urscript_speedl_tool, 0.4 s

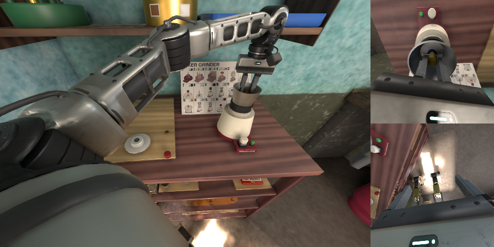R 332 179 72, 0 100 0, 75 0 -66, 110. L 233 222 440, 1 100 0, -98 0 20, 23. Head 42 42. Camera 436, 0 66 75, 100 0 0

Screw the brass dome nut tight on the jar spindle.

speedl(in_tool([0.000, 0.000, 0.000, 0.00, 0.00, 0.00]), a=5) # right
rq_move(0) # right
speedl(in_tool([-0.001, 0.000, 0.005, -0.01, 0.00, 0.82]), a=5) # left
rq_move(210) # left
set_head([0.00, 0.00])
